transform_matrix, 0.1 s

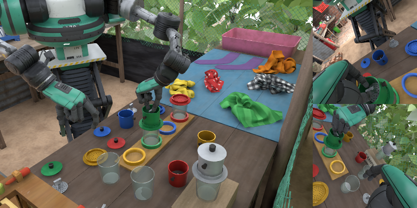R 562 -84 223, 0 0 -100, 51 86 0, 81, tips 15 -1 125, 24 95 126, 6 96 126, -10 40 66, -21 39 59. L 498 174 172, 0 1 -100, 82 57 0, 2, tips 14 -34 125, 16 -58 126, 7 -45 62, -10 -43 56, -22 -42 51. Base. Camera 1230 -140 649, -78 36 -51, 42 91 -1
right matrix: -0.862 0.507 -0.004 0.562 0.507 0.862 0.004 -0.084 0.005 0.001 -1.000 0.223; gripper: 0.081; thumb: 0.015 -0.001 0.125; index: 0.024 0.095 0.126; middle: 0.006 0.096 0.126; ring: -0.010 0.040 0.066; little: -0.021 0.039 0.059
left matrix: -0.574 0.819 -0.004 0.498 0.819 0.574 0.007 0.174 0.008 0.001 -1.000 0.172; gripper: 0.002; thumb: 0.014 -0.034 0.125; index: 0.016 -0.058 0.126; middle: 0.007 -0.045 0.062; ring: -0.010 -0.043 0.056; little: -0.022 -0.042 0.051
base: 0.000 0.000 0.000

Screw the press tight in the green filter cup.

right gripper: 0.082; thumb: 0.015 -0.002 0.125; index: 0.024 0.095 0.125; ring: -0.010 0.040 0.065
left matrix: -0.574 0.819 -0.006 0.497 0.819 0.574 0.007 0.175 0.009 -0.001 -1.000 0.185; gripper: 0.007; thumb: 0.014 -0.031 0.124; index: 0.015 -0.062 0.125; middle: 0.007 -0.044 0.067; ring: -0.010 -0.041 0.060; little: -0.021 -0.040 0.054
